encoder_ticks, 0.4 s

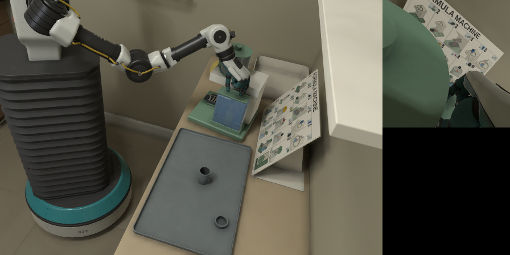R joints 53 1 69 -23 -90 35, 652 -311 962, -2 0 -100, 75 -66 -2, 22, tips 15 21 124, 14 72 126, 6 44 65, -10 42 58, -22 41 52. Torso joints 319. Base. Camera 158 -1181 1633, 27 69 -67, 96 -27 11
2656,2064,2829,1792,1020,2441,22,15,21,124,14,72,126,6,44,65,-10,42,58,-22,41,52,319,0,0,2048

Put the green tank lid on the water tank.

2654,2063,2827,1792,1023,2443,24,15,19,124,14,74,126,6,45,65,-10,42,58,-21,40,53,319,0,0,2048
